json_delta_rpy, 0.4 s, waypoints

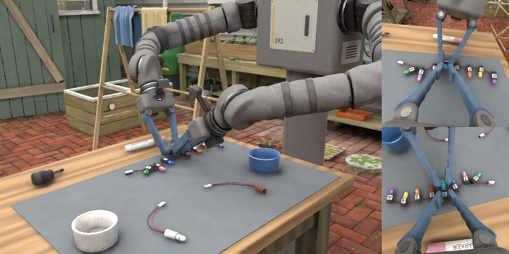R 588 -18 24, 10 59 -80, 99 -4 10, 13. L 587 26 40, 6 -80 -59, -100 -2 -7, 8. Camera 1171 809 413, -59 -74 -31, -78 63 -2

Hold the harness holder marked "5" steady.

{"right": {"position": {"x": 0.0, "y": -0.1, "z": 0.0}, "grip": 0.00}, "left": {"position": {"x": 0.3, "y": -1.4, "z": -2.2}, "rotation": {"roll": -0.7, "pitch": 0.9, "yaw": 1.0}, "grip": 0.00}}
